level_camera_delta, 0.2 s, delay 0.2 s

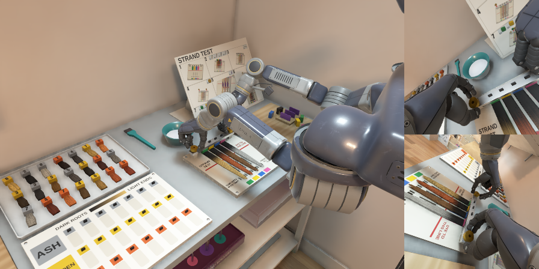R 123 635 993, 0 100 0, -82 0 -57, 28, tips 14 25 124, 24 68 125, 6 68 125, -10 40 66, -22 40 58. L -6 636 870, 0 100 0, 76 0 -65, 28, tips 15 -25 124, 24 -68 125, 7 -68 125, -10 -41 65, -22 -40 59. Base. Camera 692, 2 56 83, 100 -3 0

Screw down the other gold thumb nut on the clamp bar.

R500501500500500500493t501504500i500495500m501496500r500500500l500499501 L500500500500500500491t499495500i500505500m500505500r500500500l500501501 B500500500
